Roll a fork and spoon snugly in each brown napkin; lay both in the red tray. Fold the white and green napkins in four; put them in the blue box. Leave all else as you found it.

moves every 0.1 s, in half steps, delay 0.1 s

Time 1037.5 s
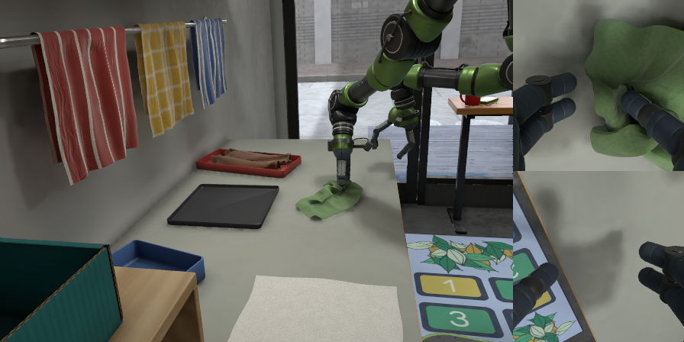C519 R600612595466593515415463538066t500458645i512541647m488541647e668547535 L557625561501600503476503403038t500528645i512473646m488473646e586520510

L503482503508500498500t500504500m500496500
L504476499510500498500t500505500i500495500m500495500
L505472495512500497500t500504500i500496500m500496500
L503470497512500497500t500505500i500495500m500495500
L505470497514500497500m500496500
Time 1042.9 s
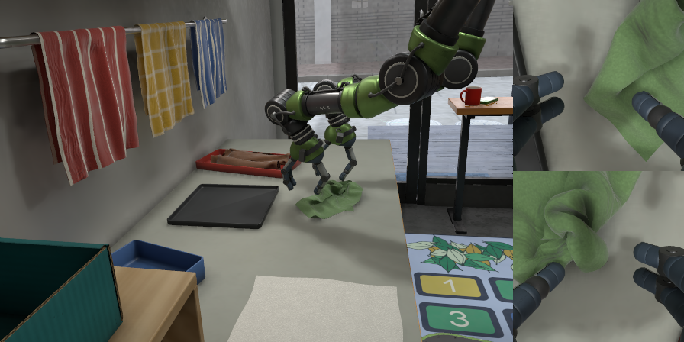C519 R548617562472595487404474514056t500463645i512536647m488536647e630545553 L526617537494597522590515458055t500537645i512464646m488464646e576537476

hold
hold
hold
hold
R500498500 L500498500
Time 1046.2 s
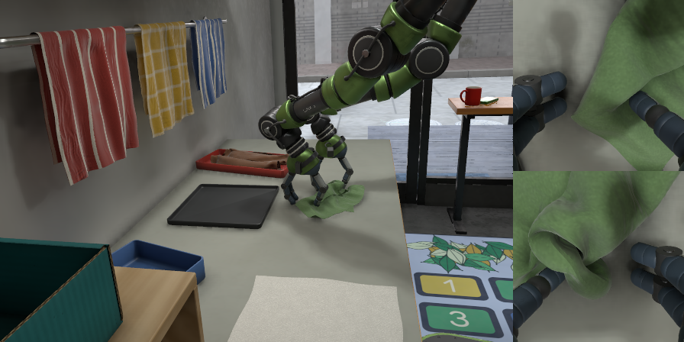C519 R547627560494599487401495510051t500466645i512533647m488533647e612538555 L526627538503599514589504454049t500533645i512467646m488467646e563525489

Rt500505500i500495500m500495500 Lt500495500i500505500m500505500
Rt500505500i500495500m500495500 Li500505500m500505500
Rt500505500i500495500m500495500 Lt500495500i500505500m500505500
Rt500505500i500495500m500495500 Lt500495500i500505500m500505500
Rt500505500i500495500m500495500 Li500505500m500505500
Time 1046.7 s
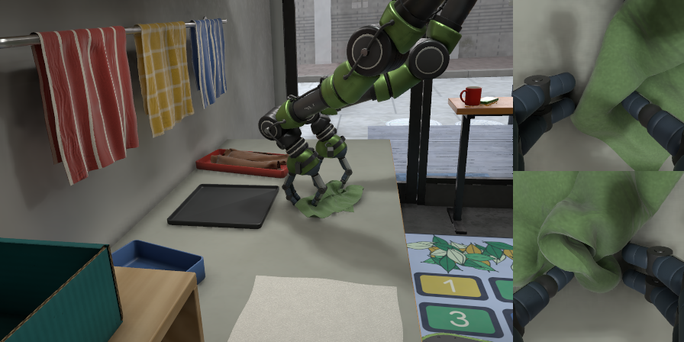C519 R547627560494599487401495511038t500472646i512527647m488526647e612538555 L526627538503599514589504454036t500527645i512474646m488474646e563524489

Rt500505500i500495500m500495500 L503496497t500496500i500505500m500505500
Rt500505500i500495500m500495500 Lt500496500i500505500m500505500
Rt500505500i500495500m500495500 Lt500496500i500505500m500505500
Rt500505500i500495500m500495500 Lt500496500i500505500m500505500
Rt500505500i500495500m500495500 Lt500496500i500505500m500505500
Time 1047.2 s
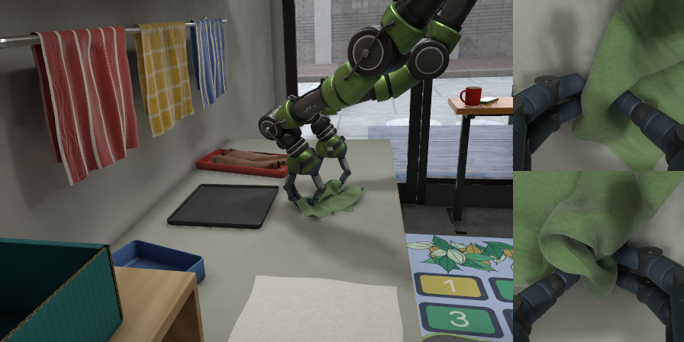C519 R547627560494599487401495511024t500478646i512520647m488520647e612538555 L526627538503599514589504454023t500521645i512481646m488481646e563524489

Rt500505500i500495500m500495500 Lt500496500i500505500m500505500
Rt500505500i500495500m500495500 Lt500496500i500505500m500505500
Rt500505500i500495500m500494500 Lt500496500i500505500m500505500
Rt500506500i500495500m500494500 Lt500496500i500505500m500505500
Rt500506500i500494500m500494500 Lt500496500i500505500m500505500
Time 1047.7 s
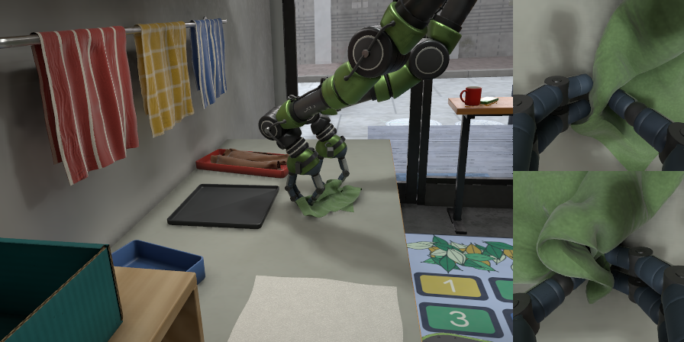C519 R547627560494599487401495511012t500484646i512514647m488513647e612538555 L526627538503599514589504454012t500516645i512487647m488487647e563525489

Rt500506500i500494500m500494500 Lt500496500i500505500m500505500
Rt500506500i500494500m500494500 Lt500496500i500505500m500505500
Rt500507499i500493499m500494499 Lt500495500i500505500m500505500
Rt500507499i500493499m500493499 Lt500495500i500505500m500505500
Rt500502499i500492499m500493499 Lt500495500i500506500m500506500
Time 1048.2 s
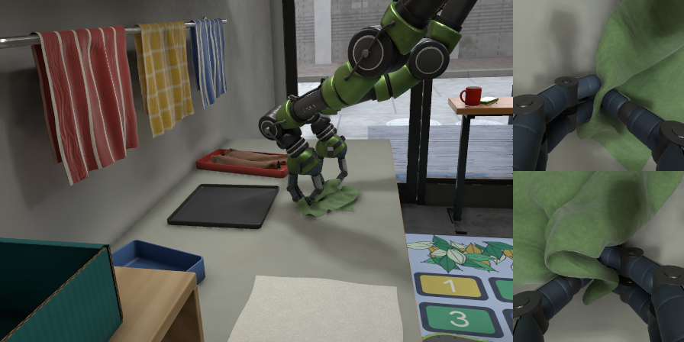C519 R547627560494599487401495511000t500491647i512508648m488506648e612538555 L526627538503599514589504454000t500510646i512494647m488493647e563525489

R503494503501502506500t500505498i500495498m500496498 L503492495500500502500t500494499i500506499m500507499
R506488509504504509500t500512495i500490496m500491496 L504484491501498506500t500497499i500502499m500504499
R509482512505506511500t500518491i500487493m500488493 L505480486502496508500t500491496i500507497m500508496
R509478512505506513500t500519490i500486493m500486493 L505476485502494508500t500485493i500511495m500512494
R509478512505506513500t500518491 L505476485502494508500t500482491i500514493m500514493
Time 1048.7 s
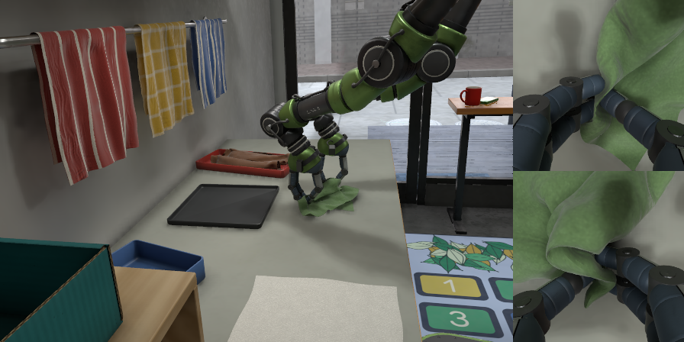C519 R548625562489599489401490513000t500492646i512505647m488504647e616540554 L526625537500599514589506456000t500509646i512496647m488496647e568529485

R509480512505506513500m500487494 L503478485502496508500
R506486509504504509500 L504484489
L503492493501498504500i500513494
L501496498
hold
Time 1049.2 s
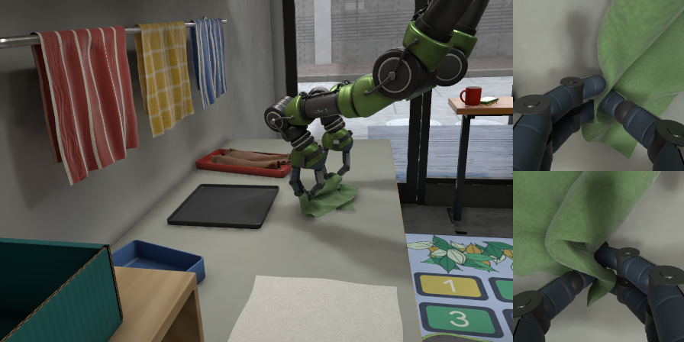C519 R549622564482598492403483515000t500492646i512505647m488504647e624543554 L527621534496599515590510458000t500508646i512497647m488496647e574535479

hold
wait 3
R501496498
hold
hold
hold
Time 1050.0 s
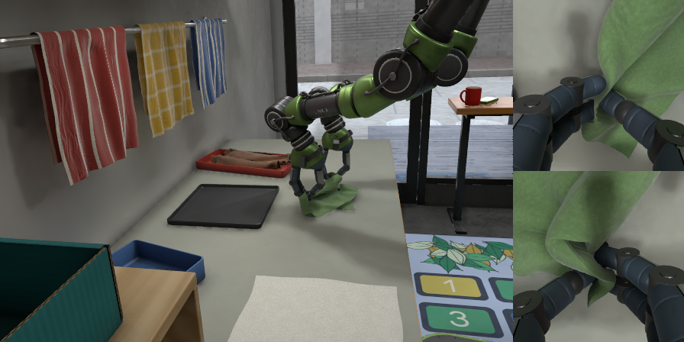C519 R549622564482598492403483515000t500492646i512505647m488504647e624543553 L527621534495599515590511458000t500508646i512497647m488496647e574535479

R504498499
hold
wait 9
R503494505503502503500 L504494493500498502500
R505490511503504505500 L509490486501496504500
R506488517503506505500 L512488481499494506500
